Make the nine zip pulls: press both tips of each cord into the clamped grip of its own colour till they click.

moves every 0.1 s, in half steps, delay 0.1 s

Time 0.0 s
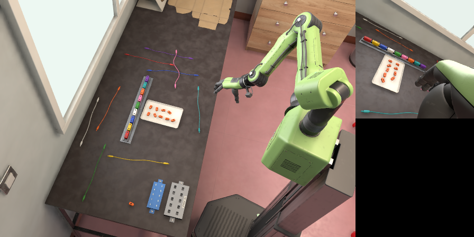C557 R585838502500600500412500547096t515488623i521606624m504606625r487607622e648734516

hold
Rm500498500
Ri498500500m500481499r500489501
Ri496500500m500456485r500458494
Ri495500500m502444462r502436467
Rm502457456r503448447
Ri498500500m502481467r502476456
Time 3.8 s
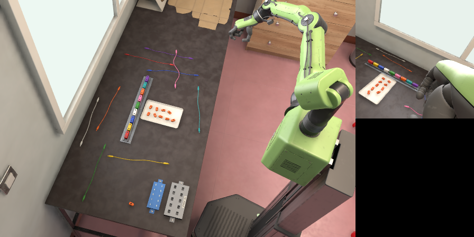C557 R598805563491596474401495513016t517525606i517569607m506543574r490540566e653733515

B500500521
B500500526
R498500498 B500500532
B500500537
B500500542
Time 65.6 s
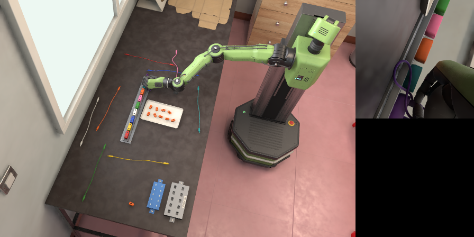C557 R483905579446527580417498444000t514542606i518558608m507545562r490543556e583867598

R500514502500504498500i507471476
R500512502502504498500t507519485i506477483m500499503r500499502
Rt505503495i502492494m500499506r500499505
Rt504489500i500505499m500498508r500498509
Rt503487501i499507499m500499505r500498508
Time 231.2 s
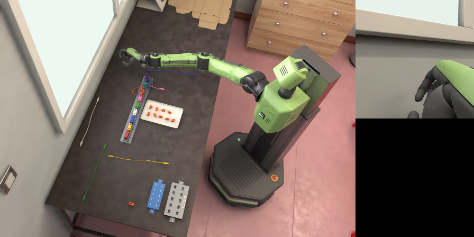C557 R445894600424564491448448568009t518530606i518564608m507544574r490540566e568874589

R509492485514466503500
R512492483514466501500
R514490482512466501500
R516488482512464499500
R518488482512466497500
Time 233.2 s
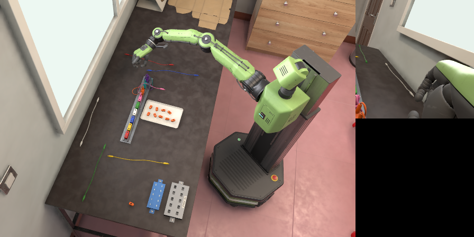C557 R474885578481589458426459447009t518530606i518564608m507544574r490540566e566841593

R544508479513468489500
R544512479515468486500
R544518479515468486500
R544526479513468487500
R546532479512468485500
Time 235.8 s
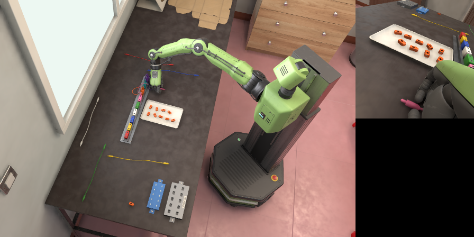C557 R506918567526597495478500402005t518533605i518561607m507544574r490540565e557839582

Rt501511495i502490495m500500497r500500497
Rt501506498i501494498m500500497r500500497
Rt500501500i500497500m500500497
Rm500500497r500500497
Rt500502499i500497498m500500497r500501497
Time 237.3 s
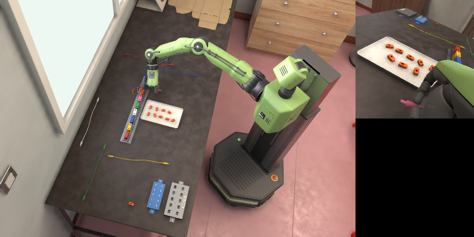C557 R500908557519598494483497401000t518538605i519556607m507545562r490543555e555833578

R441470434508496537500t501508496i501492495
R443478439508496537500t501509496i502491495
R448484445508500537500t501511494i502489494
R455488450506502538500t501512493i502488493
R459492458504504538500t501513493i502487492
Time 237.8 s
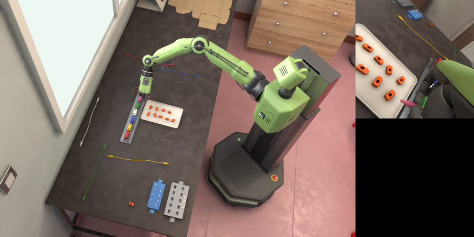C557 R483901539487599501488500401000t518538605i519556607m507545562r490543555e554823571

R464496464504504538500
R469498471504506538500t502513493
R474498479504510538500
R480498486506512538500t502511494i502488492
R485500491508512537500t501507497i501492495
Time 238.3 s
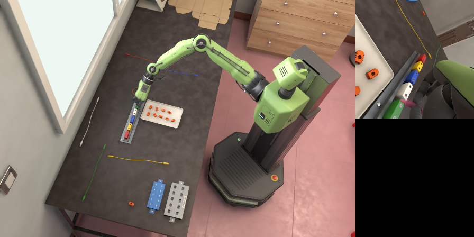C557 R472899531454588508482499402000t518539605i519556608m507545562r490543555e555820572

R490500497508514535500t501506497i501494497
R494500503509516533500
R499496506511520531500
R503494510511522531500
R507490513513522529500
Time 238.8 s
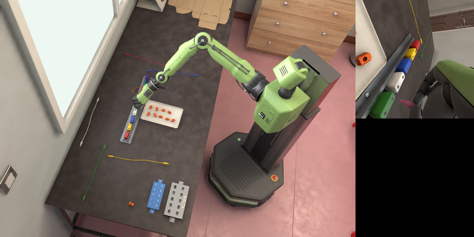C557 R469899531431568523469500405000t518538606i519556608m507545562r490543555e557821576

R510488517515522527500
R510486521515524525500
R512484523513526525500
R513484525513526525500
R511488527512524523500
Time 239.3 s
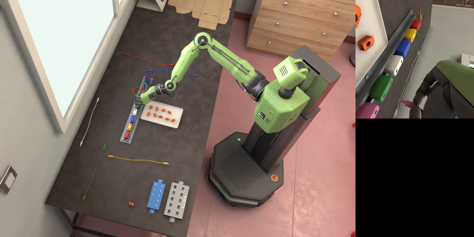C557 R471894536424546546449501414000t518538606i519556608m507545562r490543555e557822576

R508500521510520517500
R507514513507516511500
R505526508505510508500
R502530504502506502500
R500522502
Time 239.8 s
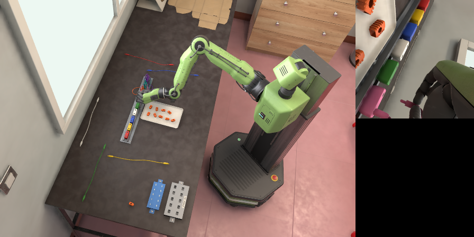C557 R474895542427531561435499424000t518538606i519556608m507545562r490543555e552821567

R500508500
hold
hold
hold
hold
hold
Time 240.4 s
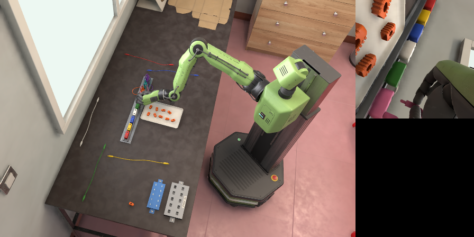C557 R474898542428531562435499424000t518538606i519556608m507545562r490543555e551822564

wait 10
R500504502498500498500
R500508502498500496500t501509495i501491495
R500512502
R500514500i502491495
R500514498500502500500
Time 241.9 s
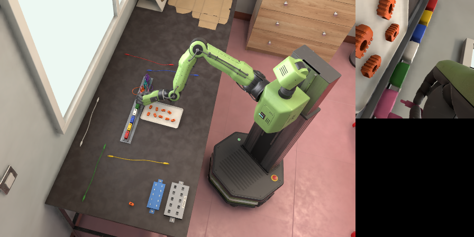C557 R474900542429533562434500425000t518538606i518556608m507545562r490543555e551822564

R500512500
R502508500
R502506498
R502506498t502512494i502489493
Rt502514493i502487492
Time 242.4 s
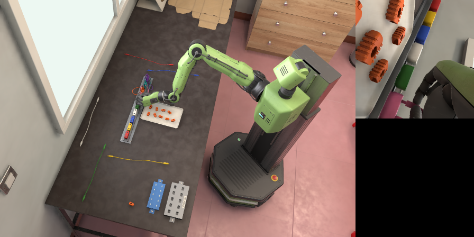C557 R474902542429533562434499425000t517538606i519556608m507545562r490543555e549823561

Rt503516491i503485490
Rt504518489i504483488
Rt504522484i505478483
R502506500t506527478i507474478
R502508500t506528477i507473477
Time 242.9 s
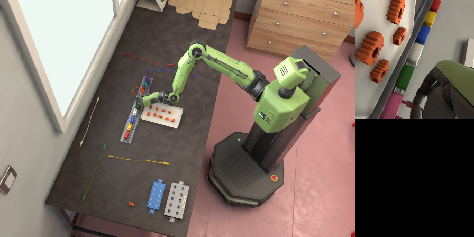C557 R474902542429533562434499425000t517539606i518556608m507545562r490543555e549823561

R502510500
R502512502i507473476
R502514502
R502516502500500498500
R502518502
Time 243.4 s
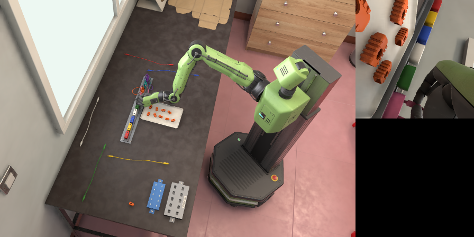C557 R474903542429532563433499425000t516541606i518557609m507545562r490543555e549823561

R504520504500502498500
R504520504
hold
R504518502
R502520500
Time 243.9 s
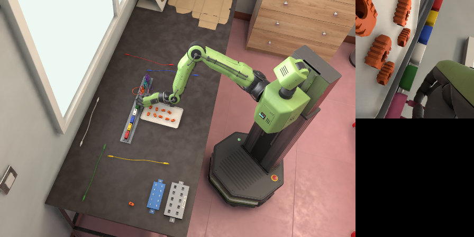C557 R474904542430532563433498426000t514542605i518559609m507545562r490543555e548824560

hold
hold
hold
R502518504
R503520506
R505520506
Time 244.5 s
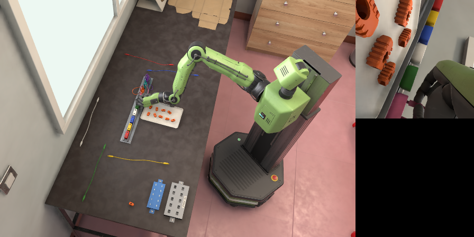C557 R474904542430532563433498426000t514542605i518559608m507545562r490543555e548824559

R505520506
R504516504
hold
hold
R504516502
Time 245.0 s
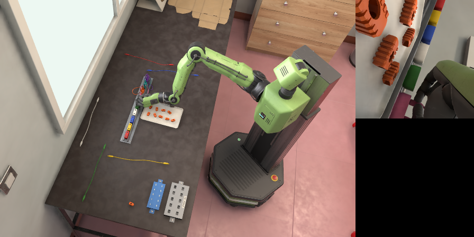C557 R474905543430532564432498426000t515543605i518559608m507545562r490543555e548825559

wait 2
R504508502
R504500502t508524479i507471478
Rt506517487i505476484m500499503r500499502
R504500502t504502497i502492495m500498507r500499505
Rt502489501i499504499m499500508r500496507
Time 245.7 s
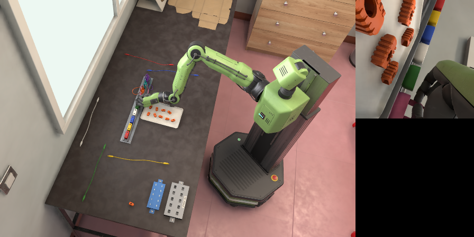C557 R474905543430533563433499426000t516542605i518559608m507544564r490542556e549824560

Rt501486502i499506499m499500509r500498509
Rt500485503i498507500r500499506
Rt500494501
hold
R500500498t500502499i500499500
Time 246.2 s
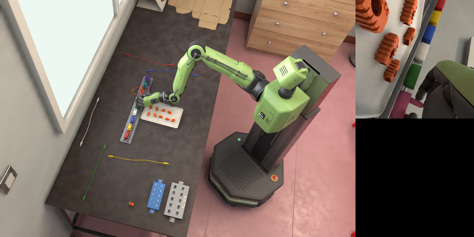C557 R475905543430533563433499426012t518528607i517566608m506544574r490540566e549824561

hold
Ri500498500
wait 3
R515488488500498500500
R530474475498496500500
R530456475494494501500
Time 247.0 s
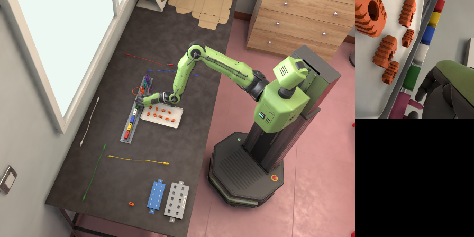C557 R476904542430533563433499426010t518529606i517565608m506544574r490540566e549824561

R522446480488494499500
R520452484480496500500
R518462484474500501500
R516472484476500500500
R513478487482500500500
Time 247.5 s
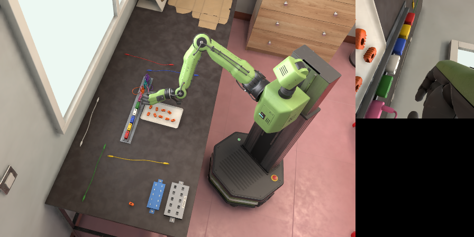C557 R482893536428542555436488424010t518529606i517565608m506544574r490540566e557821575

R507488493490500501500
hold
R500498498
hold
B500500501
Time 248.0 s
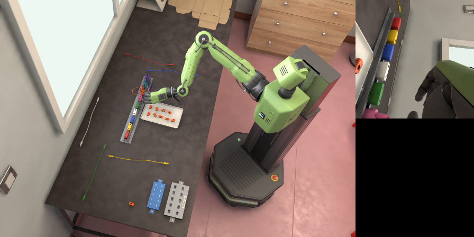C557 R484890534428546551436482426010t518529606i517565608m506544574r490540566e559823579

B500500508
B500500521
R500500496 B500500537
B500500551
R500500496500500500500 B500500561
